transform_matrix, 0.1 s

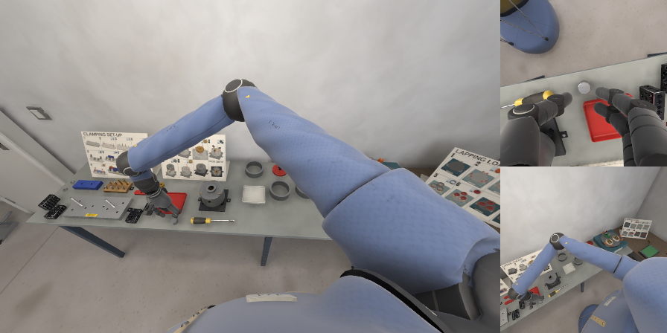R 616 291 94, 0 0 -100, 50 87 0, 38, tips 0 -31 177, 15 30 178, -15 30 178. Base. Head -12 46. Camera 137 -17 857, 68 -15 -72, -21 -98 0
matrix: -0.868 0.497 -0.005 0.616 0.497 0.868 -0.003 0.291 0.003 -0.005 -1.000 0.094; gripper: 0.038; thumb: 0.000 -0.031 0.177; index: 0.015 0.030 0.178; middle: -0.015 0.030 0.178
base: 0.000 0.000 0.000
head: -0.211 0.803

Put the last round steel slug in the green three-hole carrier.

matrix: -0.868 0.497 0.000 0.616 0.497 0.868 0.003 0.291 0.001 0.003 -1.000 0.069; index: 0.015 0.029 0.178
head: -0.208 0.804
